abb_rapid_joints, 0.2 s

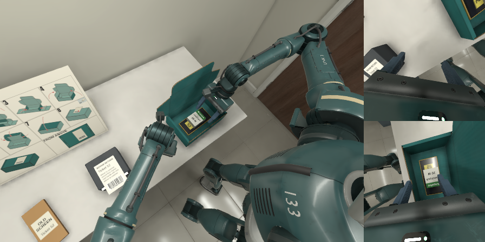R joints 87 69 -101 131 84 -59 -8, 355 -180 123, 12 36 -93, 94 -33 0, 66. L joints 92 26 -102 105 85 -76 8, 432 55 119, 8 -3 -100, -95 -32 -7, 95. Torso joints 420. Base. Camera 339 181 750, 11 -40 -91, -84 -52 13
T_ROB_R: MoveAbsJ [87.5,68.7,-100.6,131.5,83.8,-58.9,-8.3], vmax, fine, tool0;
T_ROB_R: g_MoveTo 65.9;
T_ROB_L: MoveAbsJ [92.5,25.7,-101.9,104.6,85.0,-76.4,8.2], vmax, fine, tool0;
T_ROB_L: g_MoveTo 94.8;
Set_torso [420.0];
Set_base [0.0,0.0,0.0];

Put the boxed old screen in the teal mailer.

T_ROB_R: MoveAbsJ [87.9,68.9,-100.4,132.5,84.0,-59.5,-7.6], vmax, fine, tool0;
T_ROB_L: MoveAbsJ [93.0,34.0,-102.7,105.4,83.7,-74.4,8.1], vmax, fine, tool0;
